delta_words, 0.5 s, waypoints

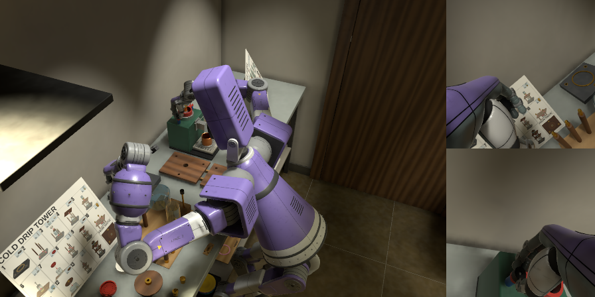R -210 1099 1583, -1 100 1, -61 -1 79, 12, tips 7 35 123, 24 59 125, 8 64 125, -11 43 56. L -327 929 932, 0 100 0, 85 0 -52, 43, tips 15 -18 124, 24 -75 126, 6 -76 125, -10 -40 66. Base. Camera 1313, 0 64 77, 100 -1 0

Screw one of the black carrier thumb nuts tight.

R right 2 away 1 cw 2 tipright 1 close 11t521528487i498488495m496482491r500500500 L right 1 close 1t500499500i500501500r500500500 B500500500
